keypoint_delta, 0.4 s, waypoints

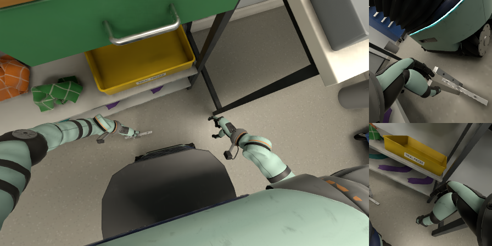R 196 588 33, -33 94 -8, -23 0 97, 40, tips 12 3 104, 12 76 105, 5 37 62. L -185 834 15, 0 100 0, -98 0 20, 27, tips 12 -20 104, 17 -59 105, 3 -59 105. Base. Head -15 55. Camera 1010, 13 99 9, 99 -13 0

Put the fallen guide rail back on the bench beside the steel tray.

R500500500t500500500i500500500m500500500 L500468501495499500504499499t500502500i500499500m500499500 B500500500 E500500
